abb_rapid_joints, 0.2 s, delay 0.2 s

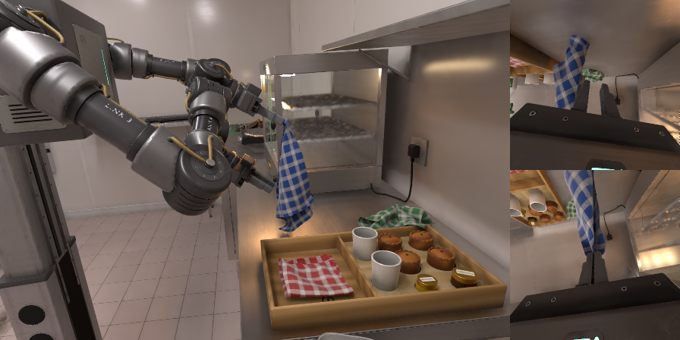R joints 45 14 -55 124 -7 -106 64, 568 -74 333, 84 -2 -54, 2 100 0, 2. L joints 81 8 -134 104 -3 -68 115, 552 7 121, 77 -30 -56, 46 87 17, 20. Torso joints 944. Base. Camera 363 -861 456, 16 94 -30, 98 -19 -7
T_ROB_R: MoveAbsJ [45.3,14.4,-54.8,123.8,-7.3,-106.2,63.5], vmax, fine, tool0;
T_ROB_R: g_MoveTo 1.6;
T_ROB_L: MoveAbsJ [80.6,8.4,-133.7,104.3,-2.8,-67.8,114.7], vmax, fine, tool0;
T_ROB_L: g_MoveTo 20.1;
Set_torso [944.5];
Set_base [0.0,0.0,0.0];

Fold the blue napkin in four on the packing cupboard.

T_ROB_R: MoveAbsJ [45.4,14.5,-55.1,123.6,-7.5,-106.0,64.0], vmax, fine, tool0;
T_ROB_R: g_MoveTo 2.3;
T_ROB_L: MoveAbsJ [80.7,8.7,-133.9,104.7,-2.4,-67.8,114.8], vmax, fine, tool0;
Set_base [-0.2,0.0,0.0];
